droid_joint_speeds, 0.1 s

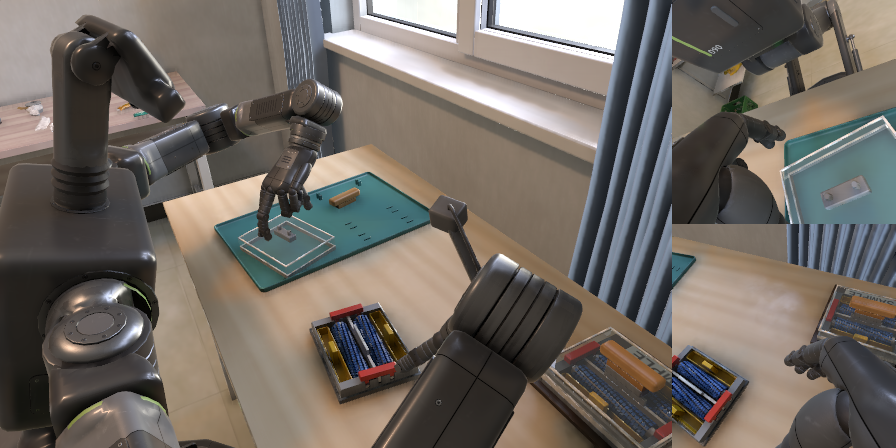R joints 101 87 -60 108 -62 80 -148, 444 -330 164, -32 54 -78, 95 15 -28, 96, tips 15 -12 123, 21 106 124, 4 106 125, -13 107 122, -28 104 102. L joints 103 42 -69 104 128 -105 -82, 416 149 100, 0 -1 -100, 90 44 0, 96, tips 15 12 123, 24 -106 124, 6 -107 126, -10 -40 66, -22 -39 60. Torso joints 91. Base. Camera 199 -673 600, 30 79 -53, 91 -41 -9

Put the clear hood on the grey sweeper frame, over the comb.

[-0.01, 0.00, -0.01, 0.00, 0.00, -0.01, -0.01, 0.00, 0.000, 0.000, 0.000, 0.000, 0.000, 0.000, 0.000, 0.000, 0.000, 0.000, 0.000, 0.000, 0.000, 0.000, 0.000, -0.06, 0.19, -0.26, 0.03, -0.14, 0.00, -0.50, 0.00, 0.000, 0.000, 0.000, 0.000, 0.000, 0.000, 0.000, 0.000, 0.000, 0.000, 0.000, 0.000, 0.000, 0.000, 0.000, 0.002, 0.000, 0.000, 0.00]
